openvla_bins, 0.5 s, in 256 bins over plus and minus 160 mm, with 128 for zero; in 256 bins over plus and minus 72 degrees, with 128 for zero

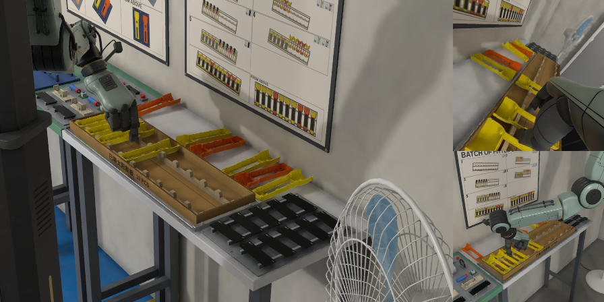R -254 -48 1911, 9 84 54, 61 38 -69, 19, tips 20 30 148, 20 83 150, 8 54 76, -14 51 68. Base. Camera 870, 2 -89 -46

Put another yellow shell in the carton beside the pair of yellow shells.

129 111 120 128 126 127 48 128 127 128 128 130 128 128 127 130 128 127 130 128 128 128
